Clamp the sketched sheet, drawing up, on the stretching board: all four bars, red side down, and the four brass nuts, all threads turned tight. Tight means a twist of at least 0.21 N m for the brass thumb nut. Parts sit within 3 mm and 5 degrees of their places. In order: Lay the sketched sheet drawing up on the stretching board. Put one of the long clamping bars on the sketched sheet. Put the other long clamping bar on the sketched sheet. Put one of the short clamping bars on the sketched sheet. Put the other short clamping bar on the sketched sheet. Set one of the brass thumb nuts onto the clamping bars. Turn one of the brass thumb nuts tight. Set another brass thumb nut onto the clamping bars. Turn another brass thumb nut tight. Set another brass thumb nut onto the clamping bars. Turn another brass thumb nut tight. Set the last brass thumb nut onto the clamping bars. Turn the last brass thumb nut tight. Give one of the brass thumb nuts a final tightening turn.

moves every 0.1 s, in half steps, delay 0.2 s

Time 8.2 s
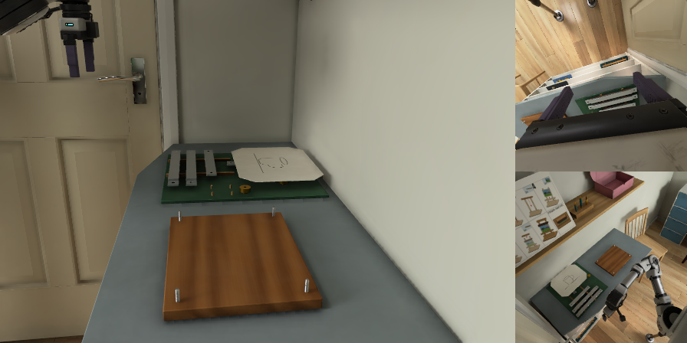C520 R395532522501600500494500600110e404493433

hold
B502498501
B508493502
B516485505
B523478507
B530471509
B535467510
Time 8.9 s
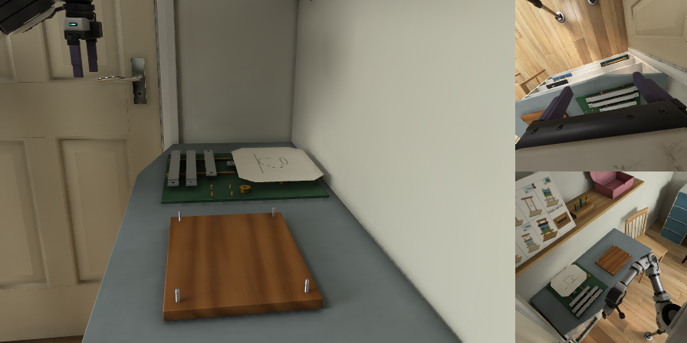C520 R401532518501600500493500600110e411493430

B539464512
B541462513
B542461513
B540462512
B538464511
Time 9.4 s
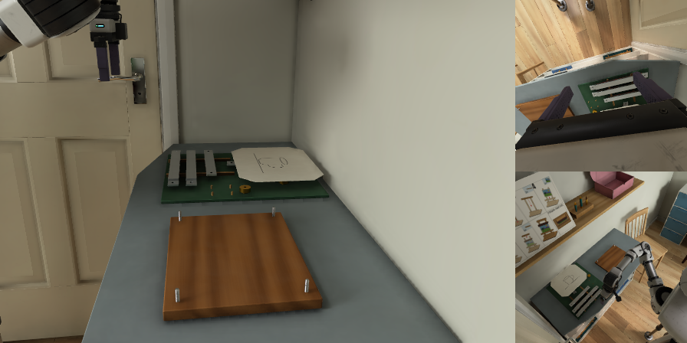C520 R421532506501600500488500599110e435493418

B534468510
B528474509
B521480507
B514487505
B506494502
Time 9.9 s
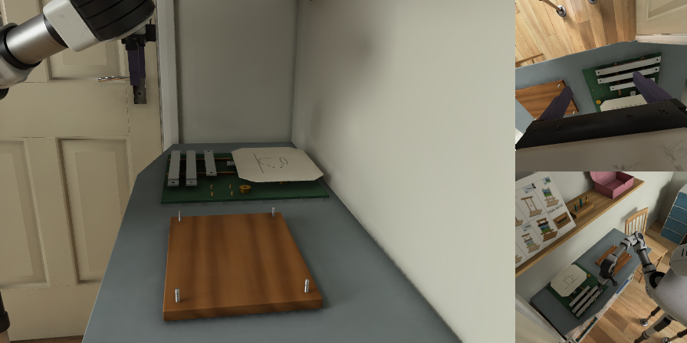C520 R438532496501600500485500599110e455493409

hold
hold
hold
hold
R512508498506516500500
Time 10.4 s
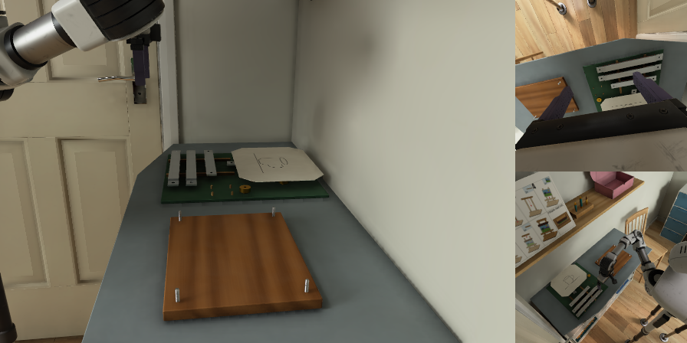C520 R439532495501600500484500599110e456493408

R524514497512534498500
R538522494521552500500
R551530494528566502500
R559534494532576507500
R558534492535578510500
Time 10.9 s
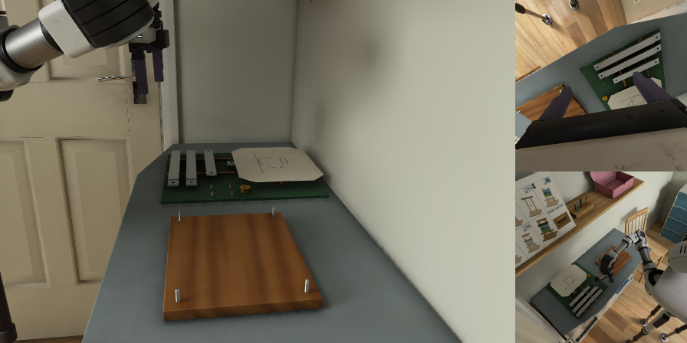C520 R447537494503599514521485597110e453497397

R558534492536578514500
R560534491535578518500
R561532493537576524500
R561532493538574528500
R560532491537570532500
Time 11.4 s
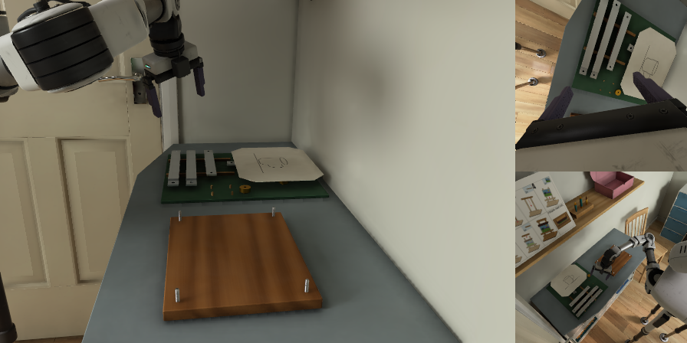C520 R464546492509590542582469549110e443511380

R560532491539568536500
R560532491540566540500
R560530491541562544500
R558530492542560547500
R560530491544556551500
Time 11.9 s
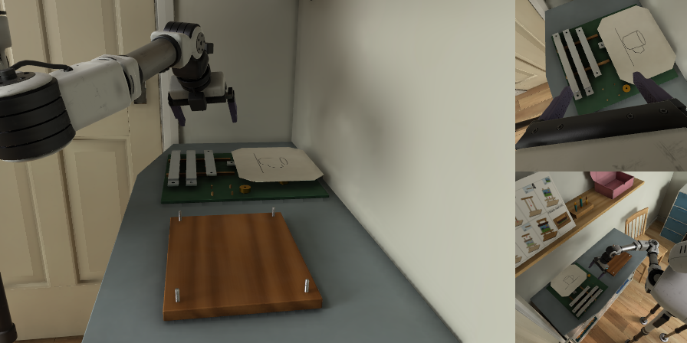C520 R481555490514574566598498482110e434531371

R560530489542552554500
R560530489543548558500
R560530489544544559500
R562528489545542561500
R559528488543536564500
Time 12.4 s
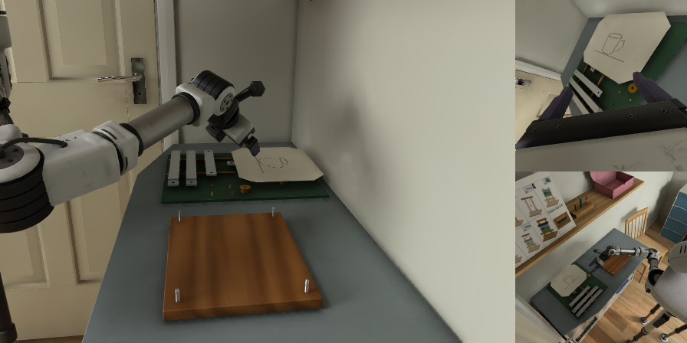C520 R497563487517551585565559452110e427552371

R557528488543530564500
R548524491538524553500
R537518492528516542500
R523510495517510528500
R514506498509506516500
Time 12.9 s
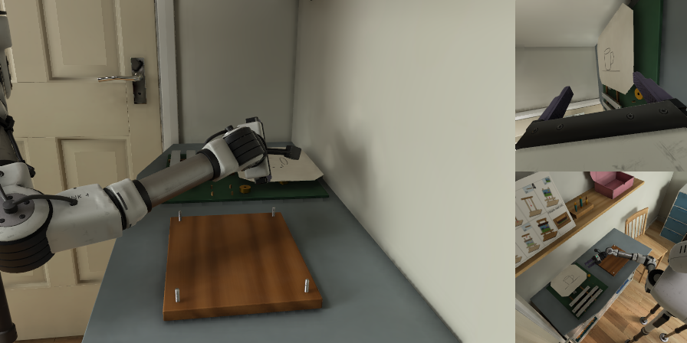C520 R511570484520527594511595470110e425567378

hold
hold
R500500500500500500500
hold
hold
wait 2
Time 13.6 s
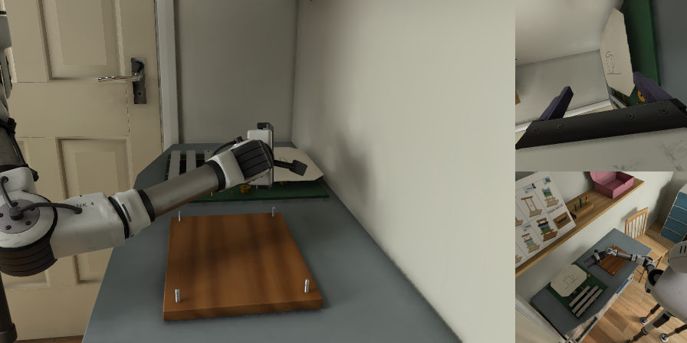C520 R513571484520525595504597474110e425569379

R519512515
R539524530
R543528537500502500500
R536524535
R525516534
R517512532
